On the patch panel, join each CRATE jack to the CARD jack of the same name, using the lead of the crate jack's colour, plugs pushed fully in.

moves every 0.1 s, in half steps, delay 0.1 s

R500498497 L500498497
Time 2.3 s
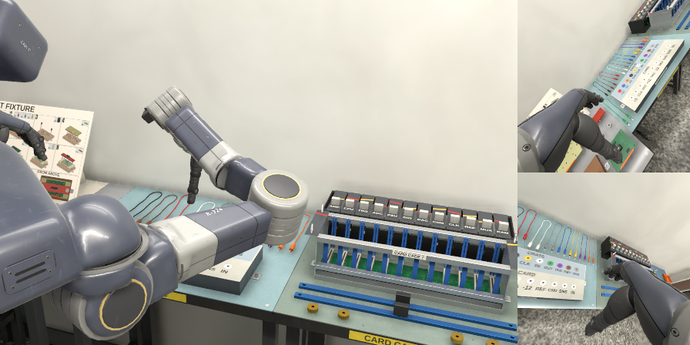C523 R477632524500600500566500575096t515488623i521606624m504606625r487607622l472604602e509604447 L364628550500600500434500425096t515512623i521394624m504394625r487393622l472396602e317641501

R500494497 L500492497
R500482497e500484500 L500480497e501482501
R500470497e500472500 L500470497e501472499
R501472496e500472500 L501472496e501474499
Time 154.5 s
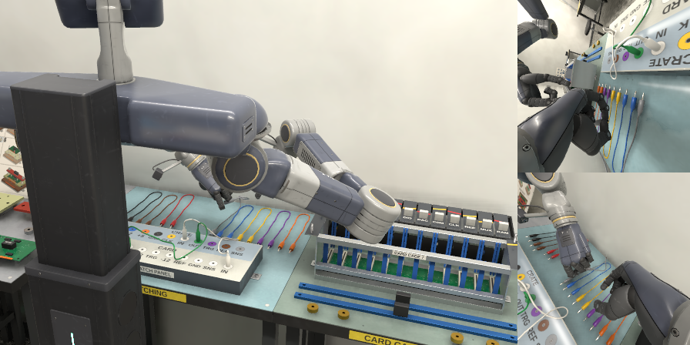C523 R502663591468594492484503599012t515528625i515566625m506544575r491540566l478539559e558635502 L479682607541586530439501579000t518462606i524450607m507455563r490457556l478458551e372622594

R514506554487504532500 L521488513516524476500
R514506554487506532500 L520490511516524476500
R511508554487506532500 L520492511513522476500
R508510551489504531500e480504548 L518492510511520477500e520526494
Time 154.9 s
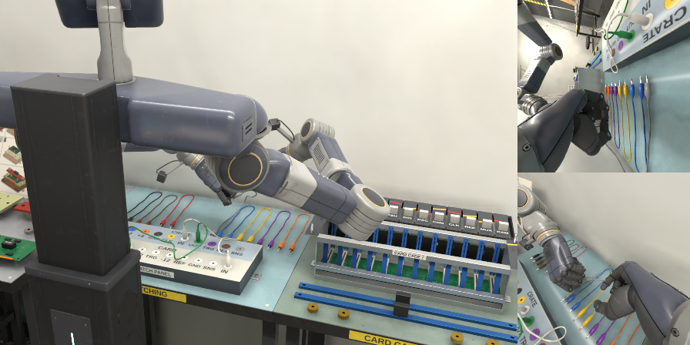C523 R504664603445582484486510599012t515528625i515566625m506544575r491540566l478539559e554638511 L485679610561573531454501589000t518462606i524450607m507455563r490457556l478458551e373631591

R500518548490504530500e479506547 L516494507511516483500t502493496i496506496
R489526542491506525500 L510494504509510489500
R472536523493504516500
R460536506497502506500
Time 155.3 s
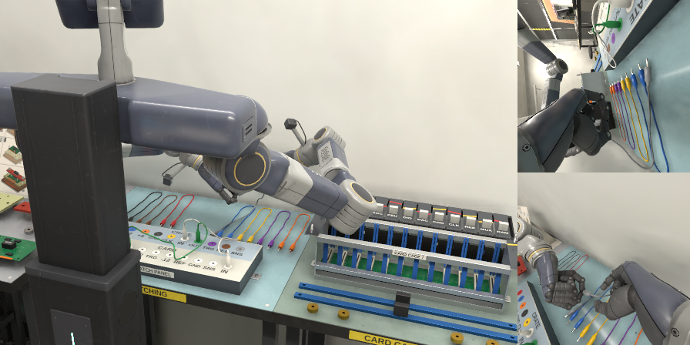C523 R504667613428566480486515598012t515528625i515566625m506544575r491540566l478539559e550640521 L489677612573562528465500594000t518462606i524450607m507455563r490457556l478458551e377636590

R458520497 L499498499
R459500496 Lt503492496
R466488497
R472486497
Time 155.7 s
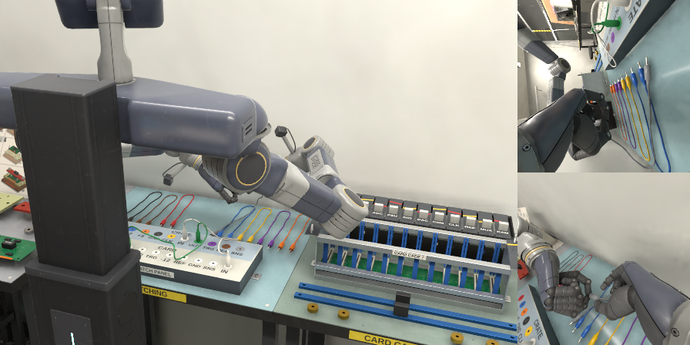C523 R495672614426564479486516598012t515527625i515566625m506544575r491540566l478539559e546644522 L489677613574562528465500594000t518462606i524450607m507455563r490457556l478458551e377636590

R483490497
hold
hold
hold
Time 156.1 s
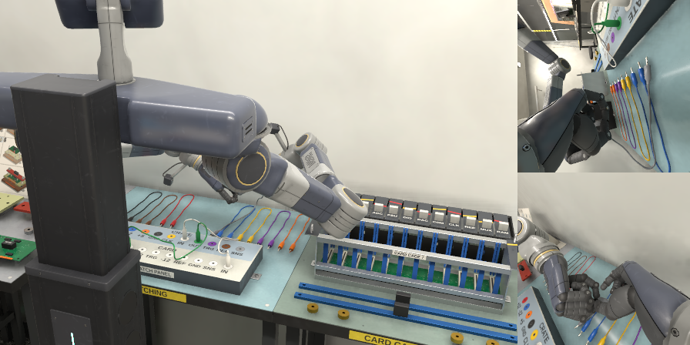C523 R492670614426564479487516598012t515528625i515566625m506544575r491540566l478539559e546644522 L489677613574562528465500594000t518462607i524450607m507455563r490457556l478458551e377636590

hold
R501498496503502503500
R501500493507504504500
R503502492513508507500e497522469
R504502490518512510500
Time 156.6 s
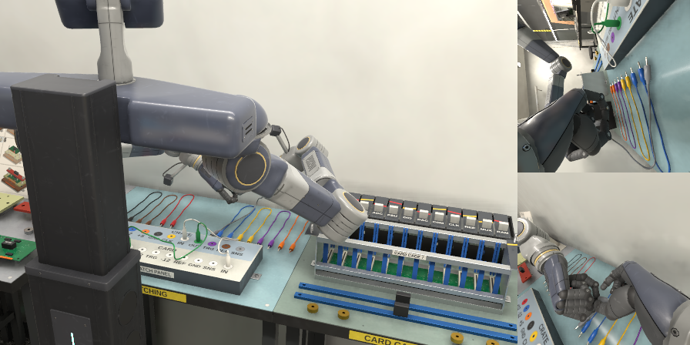C523 R492670614424563483488512599012t515528625i515566625m506544575r491540566l478539559e546645520 L489677613574562528465500594000t518462607i524450607m507455563r490457556l478458551e377636590

R504502487518512510500
R504502487517512511500
R504502490514508509500
R503500494508506506500
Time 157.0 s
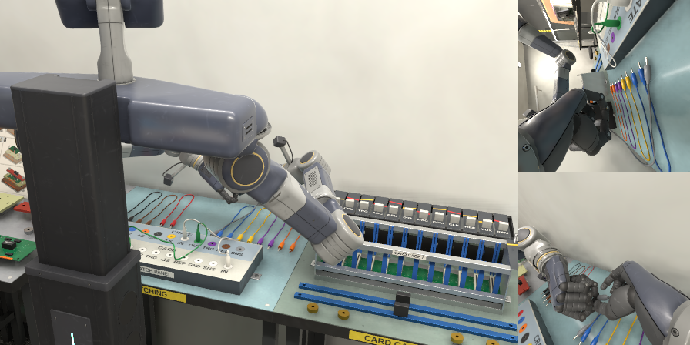C523 R493671612418558498497498600012t515528625i515566625m506544575r491540566l478539559e543653511 L489677613574562528465500594000t518462607i525450607m507455563r490457556l478458551e377636590

R500500497
hold
hold
hold
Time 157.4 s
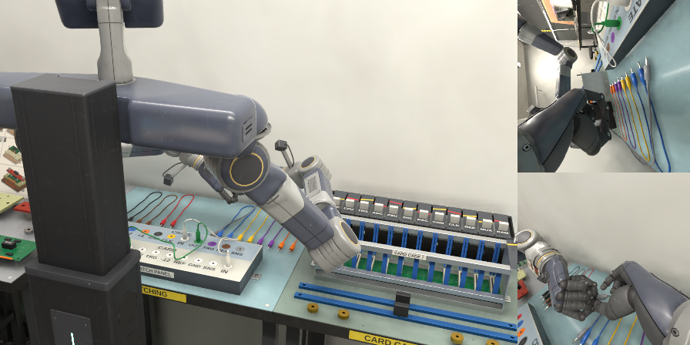C523 R493671612417556501499496600012t515528625i515566625m506543575r491540566l478539559e541656508 L489677613574562528465500594000t518462607i525450607m507455563r490457556l478458551e377636590

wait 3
R496496499499498496500
R493496501496496490500
R489494503493492484500
R487492504489490480500
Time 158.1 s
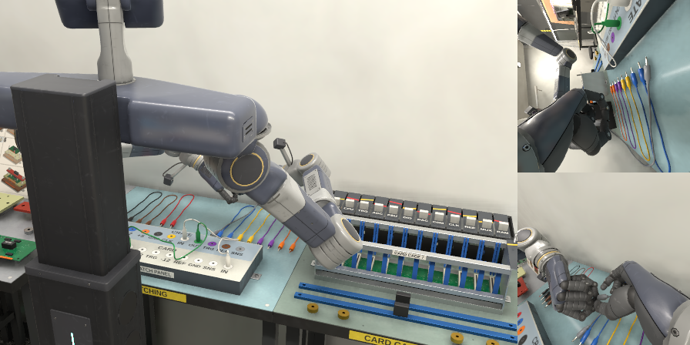C523 R493671612419559499497498600012t515528625i515566625m506543575r491540566l478539559e543654509 L489677613574562528465500594000t518462607i525450607m507455563r490457556l478458551e377636590

R486490506489490477500
R486490506490490479500r499500500
R487492504492492483500e514460537
R490496501493494490500t503500500
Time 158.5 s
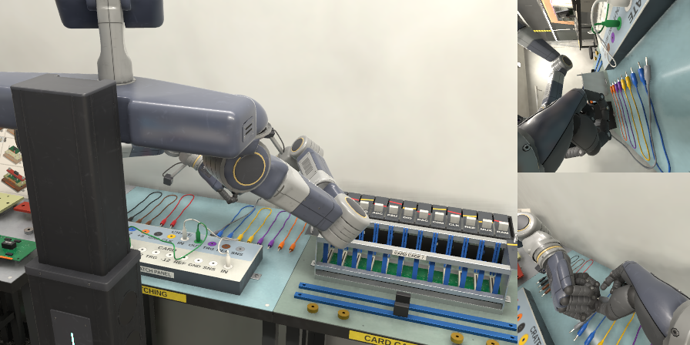C523 R491670613430570488490507599012t513528624i515566625m506543575r490540566l478539559e547645518 L489677613574562528465500594000t518462607i525450607m507455563r490457556l478458551e377636590

hold
Rt504499500 L500500497500500500500
R497498497t504498500
hold
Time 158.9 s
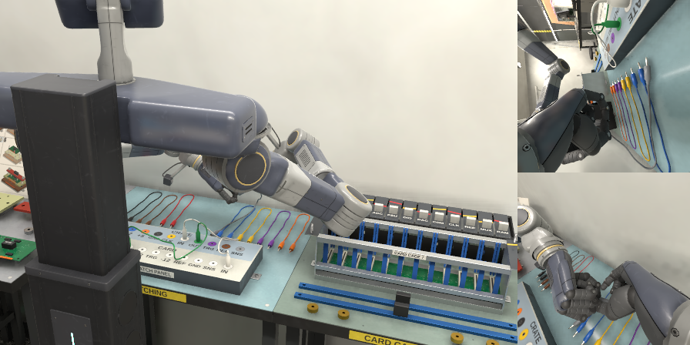C523 R490670613434573484487510599011t513529624i515566625m506543575r490540566l478539559e548642521 L489677612574562527465500594000t518462607i525450607m507455563r490457556l478458551e377636590

Rt505498501
Rt505498501
L500500500500500500500
hold
Rt505497501 L501500499
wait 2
R494496497500502503500t506497501 L499498501
R492494497500504506500 L494494503
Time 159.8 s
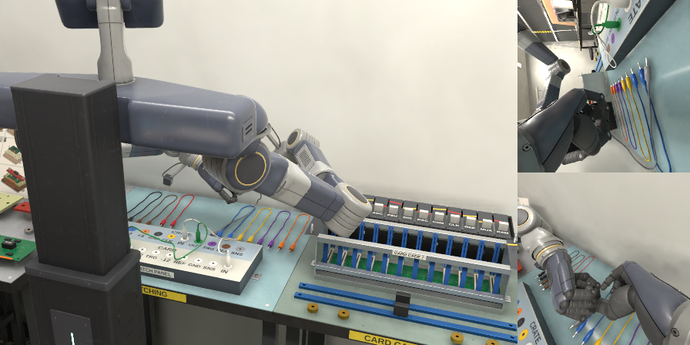C523 R490670614434573484487510599011t514528624i515566625m506543575r490540566l478539559e548642521 L489677612574561527466500594000t518462607i525450607m507455563r490457556l478458551e377636590

R487492499501506513500 L487488504
R483490500504506518500 L480484506
R479486501504508524500 L476482507
R476486501503512528500t504496500 L472478511
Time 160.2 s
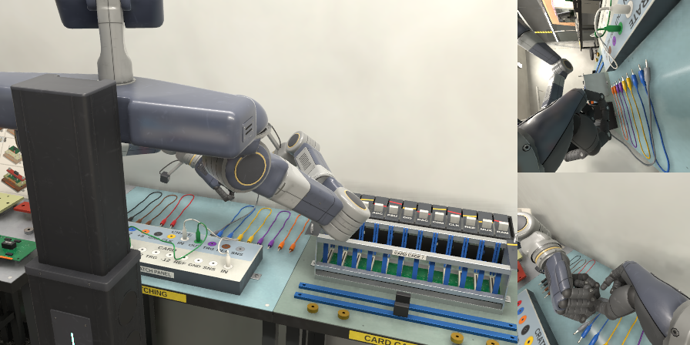C523 R488668614427568487490508599011t516529625i515566625m506543575r490540566l478539559e547645519 L486675613574562527466500594000t518462607i525450607m507455563r490457556l478458551e374635589

R476486501503512531500 L469474511
R475486503506512531500t503495500 L467474513e479482501
R475486503506512531500t501495501 L467476513
R476486501504512530500t500495501 L469476511
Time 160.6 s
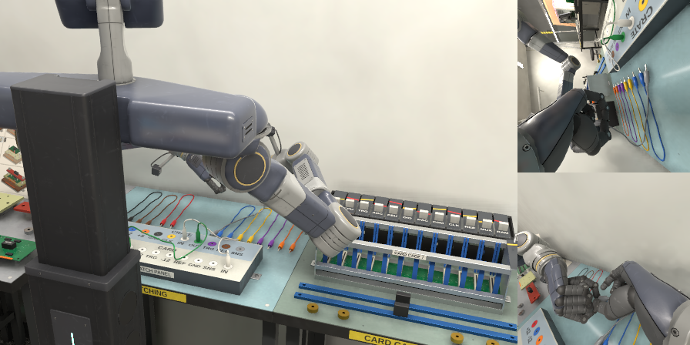C523 R483664616414551496497504600011t519529624i515566625m506543575r490540566l478539559e542653516 L479670615574562527466500594000t518462607i525450607m507454563r490457556l478458551e369633589

R480488500503510525500t499495501e477526486 L472478508
R483488500503508523500t499496501r501500500 L477482506
R489492500501506516500t498497501 L484486504
R494496500501506510500t498499500 L490490501
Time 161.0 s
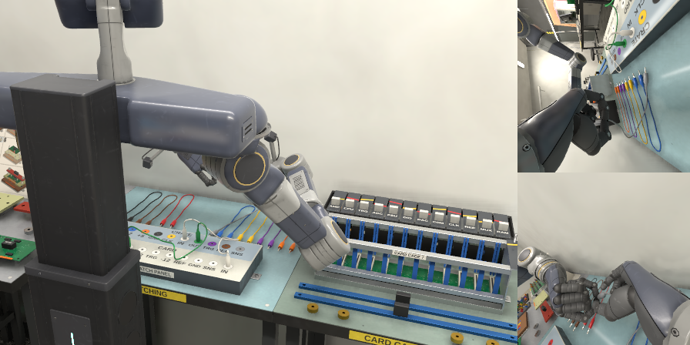C523 R478661617406533503504501600015t517525625i515566625m506543575r490540566l478539559e536659512 L474666618574562527465500594000t518462607i525450607m507454563r490457556l478458551e365631588

R497498500t498503500
Rt499504499
hold
hold
